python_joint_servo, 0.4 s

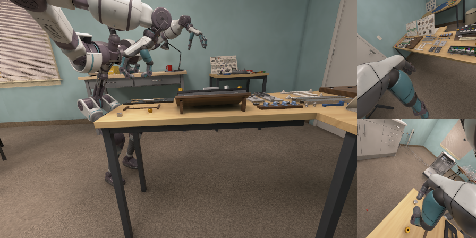R joints 157 43 -123 103 -67 112 6, 662 -301 927, 0 0 -100, -70 -71 0, 12, tips 24 35 133, 26 81 135, 8 55 93. L joints 87 114 -28 115 107 -68 13, 521 572 1119, 0 -1 -100, -100 0 0, 119, tips 22 14 152, 30 -130 154, 6 -130 154. Torso joints 268. Base. Camera 1176 -806 969, -51 80 -31, 85 52 -5
right.servo_j([2.747, 0.752, -2.140, 1.795, -1.168, 1.961, 0.097])
right.gripper.move(0.012)
right.move_thumb(0.024, 0.035, 0.133)
right.move_index(0.026, 0.081, 0.135)
right.move_middle(0.008, 0.055, 0.093)
left.servo_j([1.513, 1.993, -0.492, 2.006, 1.869, -1.190, 0.229])
left.gripper.move(0.119)
left.move_thumb(0.022, 0.014, 0.152)
left.move_index(0.030, -0.130, 0.154)
left.move_middle(0.006, -0.130, 0.154)
torso.move(0.268)
base.move(0.000, 0.000, 0.000)

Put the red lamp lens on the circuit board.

right.servo_j([2.746, 0.751, -2.140, 1.794, -1.168, 1.961, 0.097])
right.move_middle(0.008, 0.055, 0.092)
left.servo_j([1.511, 1.992, -0.490, 2.005, 1.867, -1.191, 0.229])
base.move(-0.001, -0.064, 0.076)
